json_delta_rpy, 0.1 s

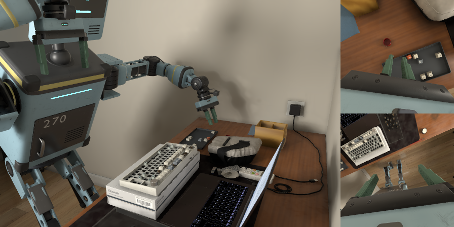R 400 -149 1217, 1 0 -100, 0 -100 0, 110. L 428 614 837, 41 -3 -91, -39 -91 -14, 23. Base. Camera 1073 -561 1319, -59 75 -31, 79 61 -2

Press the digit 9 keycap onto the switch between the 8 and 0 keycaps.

{"left": {"position": {"x": -2.2, "y": 12.5, "z": -9.4}, "rotation": {"roll": -2.7, "pitch": -1.3, "yaw": 5.3}}}
